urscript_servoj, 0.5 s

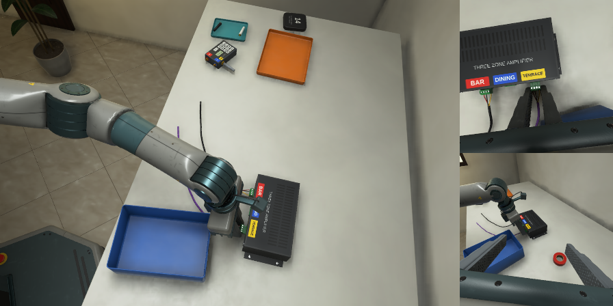R joints 53 104 -62 139 -118 22 42, 505 -394 255, 78 38 -51, 34 -93 -16, 128. L joints 71 -13 -70 49 -125 81 20, 720 -198 30, 20 -16 -97, -60 -80 1, 20. Torso joints 681. Camera 559 -392 835, 25 43 -87, 91 -42 6
servoj([0.9333, 1.8128, -1.0789, 2.4270, -2.0552, 0.3855, 0.7402]) # right
rq_move(0) # right
servoj([1.2306, -0.2249, -1.2205, 0.8588, -2.1840, 1.4091, 0.3576]) # left
rq_move(216) # left
set_torso([0.681])

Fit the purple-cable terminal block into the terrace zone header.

servoj([0.9276, 1.8102, -1.0781, 2.4180, -2.0469, 0.3805, 0.7299]) # right
servoj([1.2420, -0.2606, -1.2158, 0.7763, -2.1888, 1.3535, 0.3221]) # left
rq_move(252) # left
